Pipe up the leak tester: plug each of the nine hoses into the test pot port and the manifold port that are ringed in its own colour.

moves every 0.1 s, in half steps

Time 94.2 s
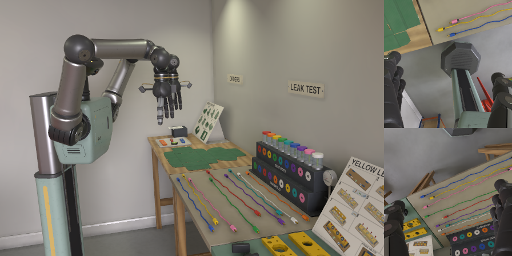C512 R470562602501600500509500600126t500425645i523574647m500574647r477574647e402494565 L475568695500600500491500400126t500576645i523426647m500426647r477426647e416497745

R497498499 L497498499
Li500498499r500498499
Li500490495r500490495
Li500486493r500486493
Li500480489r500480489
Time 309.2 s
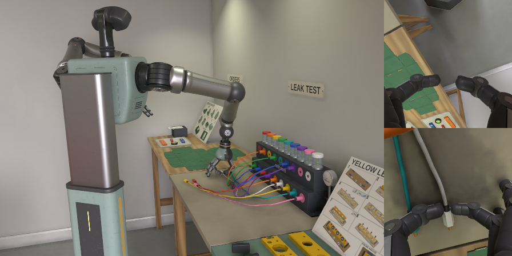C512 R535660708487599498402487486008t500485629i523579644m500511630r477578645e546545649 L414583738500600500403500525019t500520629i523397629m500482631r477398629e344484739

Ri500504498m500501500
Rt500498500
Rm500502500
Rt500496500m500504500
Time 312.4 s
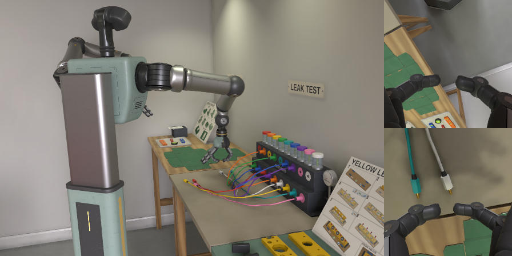C512 R534646717495600499401495486016t500481629i523599632m500515629r477599632e546538653 L414583737500600500403500525019t500520629i523397629m500482631r477398629e344484739

Rr500504496
R497498499r500504496
R498504497500496500500
R498512489500492500500
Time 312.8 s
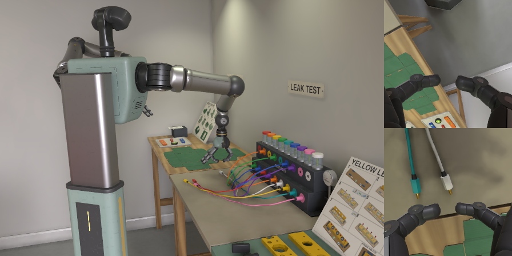C512 R534646717495600499401495485019t500481629i523599632m500517630r477600632e546539653 L414583737500600500403500525019t500520629i523397629m500482631r477398629e344484739

R500524481500486500500
R504534475500478500500
R503542470499474498500
R502542468502474499500
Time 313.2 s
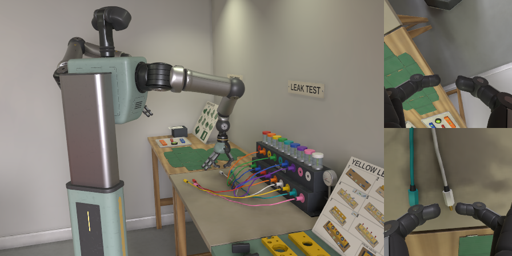C512 R535654712495600498405495470019t500481629i523599632m500517630r477600631e546541652 L414583737500600500403500525019t500520629i523397629m500482631r477398629e344484739

R502536476500478500500
R499526487
R496516498t500504500i500504497m500497500r500503498
R497510499t500505500m500495500
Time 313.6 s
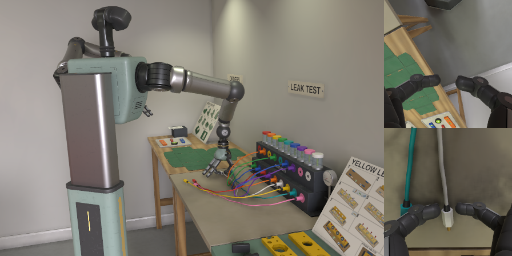C512 R535660709495600497408495461018t500481629i523599632m500517630r477600631e545544651 L414583737500600500403500525019t500520629i523397629m500482631r477398629e344484739

R497504499t500505500
R497502499t500504500m500495500
R496502498t500498500m500500501
R496504498t500502498i500498501m500492496r500498502
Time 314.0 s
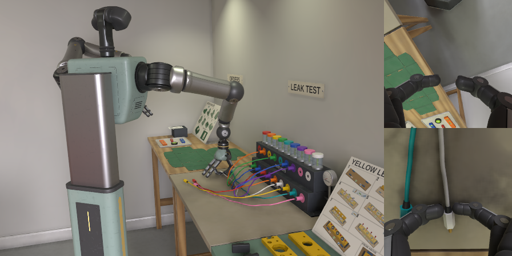C512 R535661709496600498408495461011t500485628i523602629m500513631r477602629e545544652 L414583737500600500403500525019t500520629i523397629m500482631r477398629e344484739

Rt500507495i500495504m500485490r500494505
Rt500511494i500494505m500480487
R497498499t500511495i500494505m500484490r500494505
R496488498t500511496i500494505m500485491r500494505
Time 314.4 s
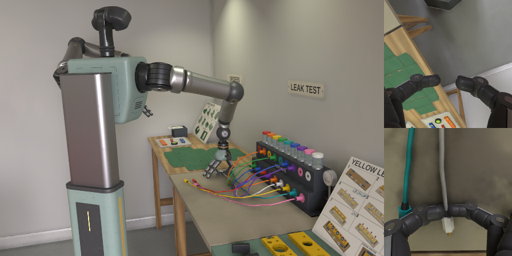C512 R535662709495600497408495461002t500488626i523597634m500507627r477597634e545545652 L414583737500600500403500525019t500520629i523397629m500482631r477398629e344484739

R499474498i500493505m500484491r500494505
R499462498t500511495i500493504m500483490r500493505
R497456499t500511494i500493504m500482489
R497452499t500512494i500493504
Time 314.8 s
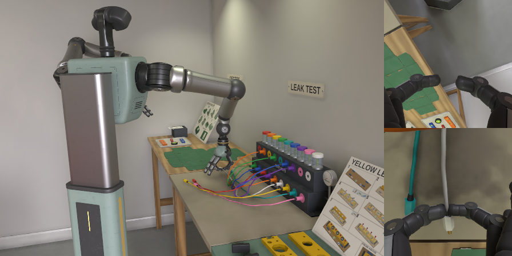C512 R535655709496600498408495461001t500489627i523588640m500507629r477590639e546541649 L414583737500600500403500525019t500520629i523397629m500482631r477398629e344484739

R497452499t500512493i500493504m500481487r500497502e506474499
R497458499i500493504r500497502
R497472499t500512493i500494503
hold
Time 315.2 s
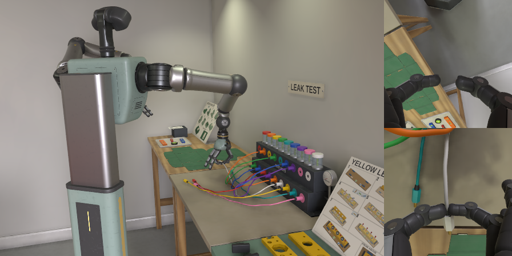C512 R535647709495600498408495461001t500489628i523581644m500507629r477587641e548537648 L414583737500600500403500525019t500520629i523397629m500482631r477398629e344484739

hold
hold
hold
R483492491500502500500
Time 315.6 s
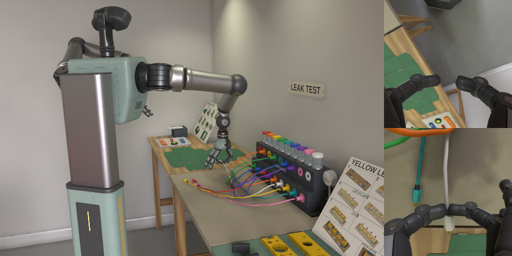C512 R535646709495600497408495461001t500489628i523579645m500507629r477586642e548537648 L414583737500600500403500525019t500520629i523397629m500482631r477398629e344484739

R467488480500504500500
R449484465500510500500
R433482446500518500500
R426478423500528500500
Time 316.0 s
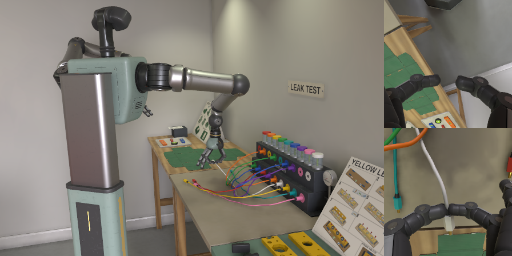C512 R523643699495600498404495471001t500489628i523579645m500507629r477586642e550536642 L414583737500600500403500525019t500520629i523397629m500482631r477398629e344484739

R432476401498538501500
R450478383499542503500
R470480374499542503500
R491484371499540503500
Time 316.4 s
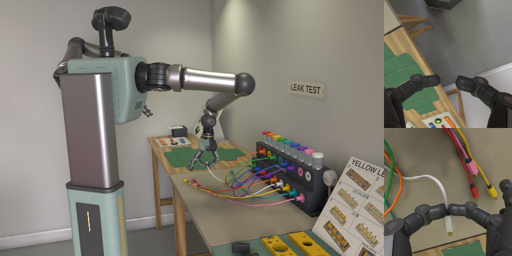C512 R514639674494600500400494502001t500489628i523579645m500507629r477586642e552534621 L414583737500600500403500525019t500520629i523397629m500482631r477398629e344484739

R506486369499540503500
R519484370499542503500
R527482373499542503500
R535478375499542503500e442450355
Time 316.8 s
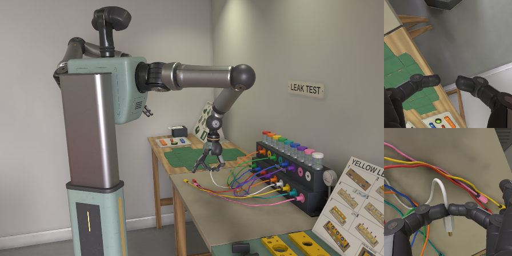C512 R519636645492600502406492533000t500489628i523579645m500507629r477586642e547525589 L414583737500600500403500525019t500520629i523397629m500482631r477398629e344484739

R541474381499540503500e424454359
R552468388499540503500e414458379
R562464393498540501500e414456402
R572458397498542501500e414462418
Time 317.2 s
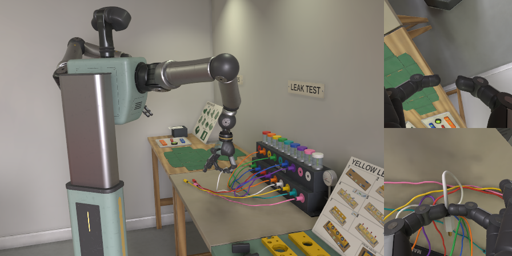C512 R532629621491599504421490561000t500489628i523579645m500507629r477586642e528515561 L414583737500600500403500525019t500520629i523397629m500482631r477398629e344484739

R578454408500542500500e427466439
R584454411500542500500e444472461
R590454417501540502500e463478477
R594458423501540502500e479486489
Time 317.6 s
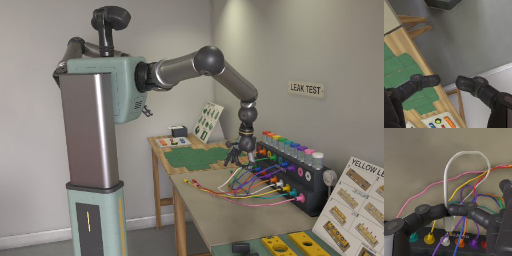C512 R552619602491599508444488582000t500489628i523579645m500507629r477586642e515508551 L414583737500600500403500525019t500520629i523397629m500482631r477398629e345484739

R600462429498540501500e501494502
R611472439498540501500e523502515
R615484455500534500500e547512533
R622500470500522500500
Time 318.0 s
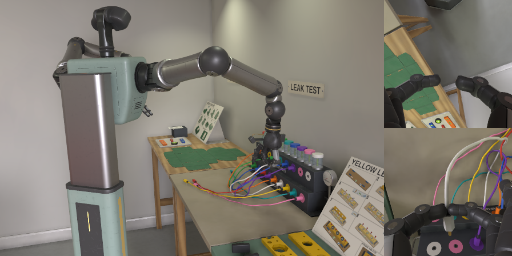C512 R577614590492599511469487594000t500489628i523579645m500507629r477586642e519508554 L414583737500600500403500525019t500520629i523397629m500482631r477398629e344484739

R621516484499512498500
R596540494
R567556500
R538550501
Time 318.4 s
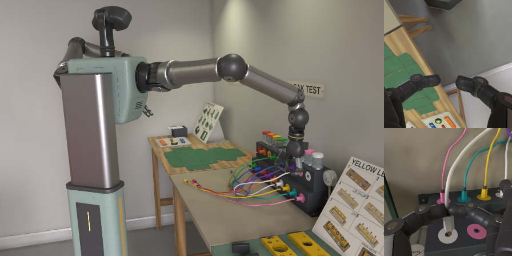C512 R596623590492599511472487595000t500489628i523579645m500507629r477586642e535515568 L414583738500600500403500525019t500520629i523397629m500482631r477398629e344484739

R516536500
R503518498
hold
R497498499
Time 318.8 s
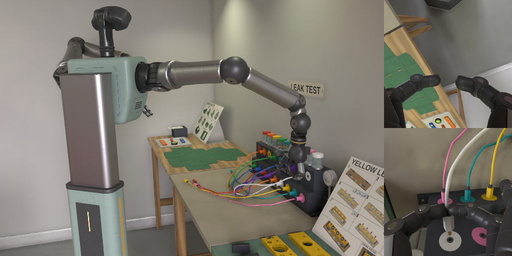C512 R598627590493599511472488595000t500489628i523579645m500507629r477586642e537517572 L414583737500600500403500525019t500520629i523397629m500482631r477398629e344484739

hold
hold
hold
R508500502
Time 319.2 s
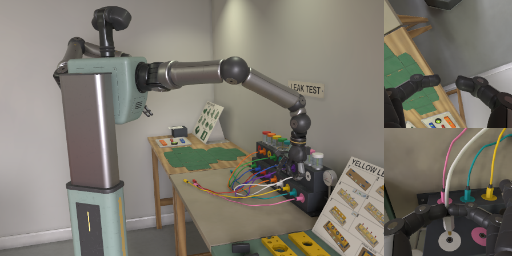C512 R598627590493599511472488595000t500489628i523579645m500507629r477586642e537517572 L414583737500600500403500525019t500520629i523397629m500482631r477398629e344484739

R516500504
R516502504
R513502502
R508502502
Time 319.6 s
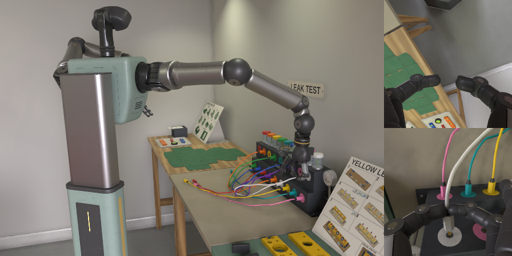C512 R602628591493599511472488595000t500489628i523579645m500507629r477586642e540519576 L414583737500600500403500525019t500520629i523397629m500482631r477398629e344484739

R505502501
R504500502
R505496504
R509494507500502500500
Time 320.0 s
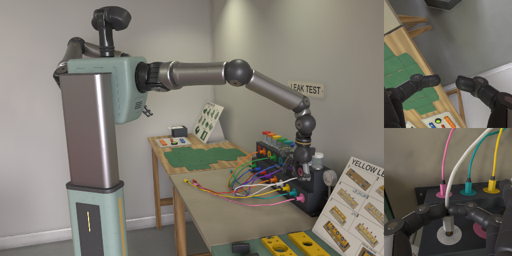C512 R603628591493599511472488595001t500489628i523579645m500507629r477586642e541520578 L414583737500600500403500525019t500520629i523397629m500482631r477398629e344484739

R512494509
R518494510
R523492512
R525494511
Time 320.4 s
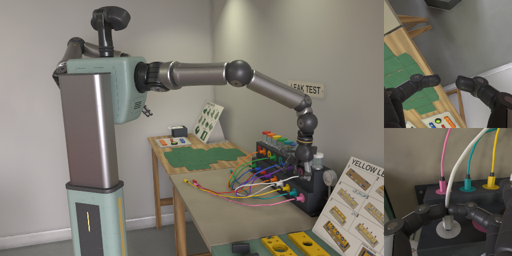C512 R605627592492599510474488596001t500489628i523579645m500508630r477586642e543521580 L413583737500600500403500525019t500520629i523397629m500482631r477398629e345484739

R529496510502498499500
R534498515
R538498517
R540498521
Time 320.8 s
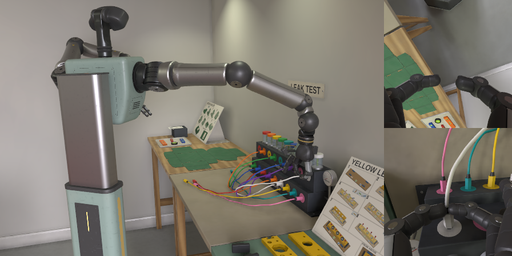C512 R605627592491599510474488596001t500489629i523579645m500508630r477586642e545522584 L412582737501600500403500525019t500520629i523397629m500482631r477398629e345484739

R544496523t500513491i500498501m500479485r500501499
R544494523
R542494520
R531500517t500515490m500479484r500498501
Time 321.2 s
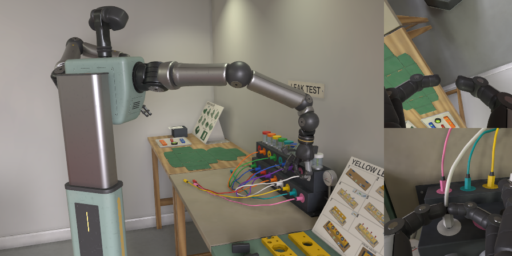C512 R605627592491599510474488596001t500489629i523578645m500507631r477587641e545523585 L412582737501600500403500525019t500520629i523397629m500482631r477398629e345484739

R518504510r500496502
R507506508
R500506507
R500502504r500497501
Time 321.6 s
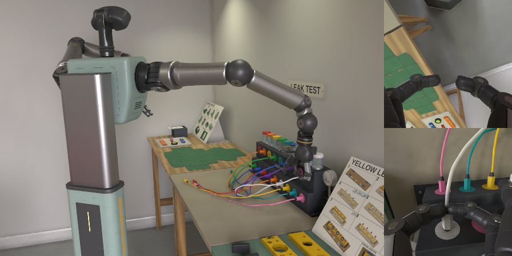C512 R605628592493599510473488596000t500489629i523577645m500507631r477583643e543520580 L414583737500600500403500525019t500520629i523397629m500482631r477398629e345484739

Rt500513491m500480486r500497501
Rt500511493i500502499m500484489
Rt500509495i500505498m500487492r500501499
Rt500506497i500507496m500491495r500505498
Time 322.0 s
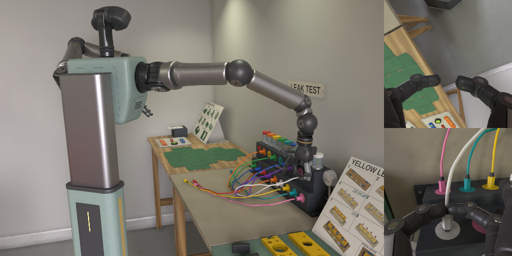C512 R605628592493599511473488595001t500489629i523580644m500507631r477581644e543520580 L414583737500600500403500525019t500520629i523397629m500482631r477398629e344484739

R504498502500500500500t500505498i500510495m500494497r500508496
R506496503i500510494r500509495
R513496506i500509495r500508495
R519496509i500506496m500492496r500506496
